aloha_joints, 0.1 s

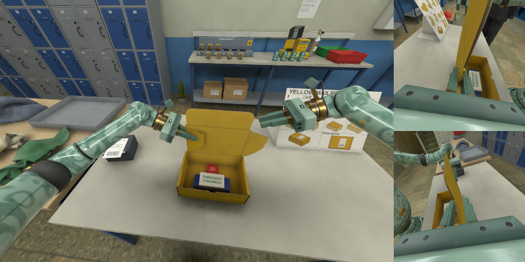R joints 77 57 -61 90 157 -77 -44, 538 -184 1048, 5 91 -42, 100 -6 -1, 20. L joints 61 35 -51 90 132 -74 -43, 528 50 965, -3 -91 -42, -100 6 -5, 8. Torso joints 282. Base. Head 5 43. Camera 172 7 1323, 73 7 -68, 9 -100 0
[1.064, 0.616, -0.886, 1.568, 2.310, -1.288, -0.744, 0.07, 1.338, 0.986, -1.072, 1.572, 2.732, -1.344, -0.769, 0.19, 0.282, 0.000, 0.000, 0.000, 0.092, 0.742]

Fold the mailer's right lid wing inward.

[0.998, 0.653, -0.851, 1.678, 2.215, -1.208, -0.819, 0.05, 1.272, 0.979, -0.993, 1.525, 2.713, -1.382, -0.844, 0.19, 0.282, 0.000, 0.000, 0.000, 0.092, 0.742]
